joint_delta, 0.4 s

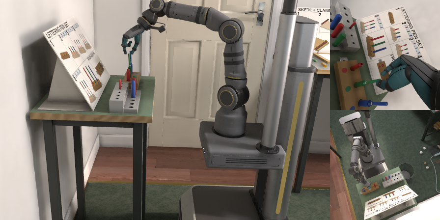R joints 42 0 21 84 27 62 -59, 494 -84 139, 16 -13 -98, 87 48 8, 7, tips 13 25 104, 13 54 105, 5 36 61. Torso joints 266. Base. Camera 371 1404 472, -2 -93 -37, -100 1 4

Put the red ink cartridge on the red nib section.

R422471573498404471674498t500501500i500499500m500500501
